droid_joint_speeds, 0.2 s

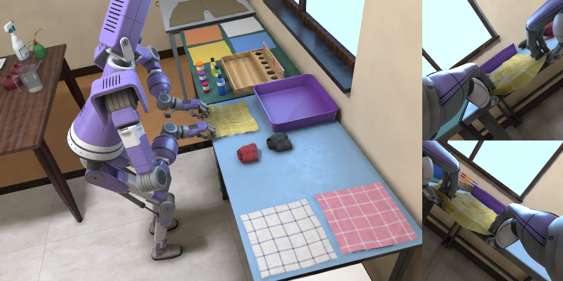R joints 33 33 -69 123 -47 -66 75, 383 -19 767, 49 9 -87, 85 15 50, 11, tips 15 34 124, 21 60 125, 4 61 126, -13 59 122. L joints 63 59 -102 128 -47 -70 106, 385 139 767, 51 -9 -86, -84 15 -52, 9, tips 16 -38 122, 21 -61 125, 4 -62 125, -13 -60 121. Torso joints 405. Base. Camera 278 -1318 1876, 6 75 -66, 97 -20 -13

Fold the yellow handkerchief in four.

[0.17, 0.00, -0.01, 0.14, 0.42, -0.21, -0.23, 0.94, 0.003, 0.030, -0.010, -0.002, -0.015, -0.007, 0.002, -0.005, -0.007, 0.000, -0.021, 0.000, 0.14, 0.07, 0.06, 0.20, 0.46, 0.04, -0.24, 0.96, 0.000, -0.020, -0.005, 0.000, 0.009, 0.000, 0.000, 0.006, -0.001, 0.000, 0.005, 0.000, -0.005, 0.000, 0.000, 0.00]
